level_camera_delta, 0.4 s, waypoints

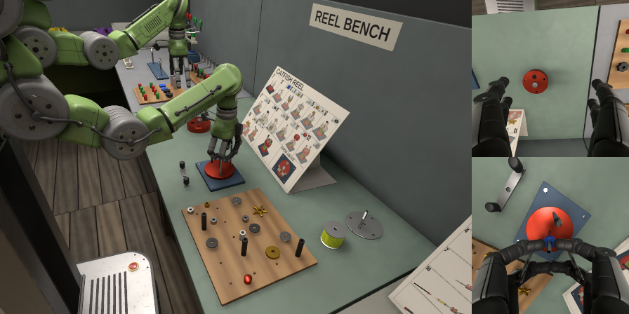R -6 513 725, 0 100 0, 52 0 85, 11, tips 18 -14 130, 18 13 130, -18 6 128, -18 -6 127. L -199 388 1078, 1 100 0, -34 0 94, 126, tips 18 74 147, 18 -74 147, -18 -74 147, -18 74 147. Base. Camera 588, 3 57 82, 100 -6 0

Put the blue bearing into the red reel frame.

R500536499500500500489t500509496i500488494m500494497r500505497 L501500500500500500500 B500500500
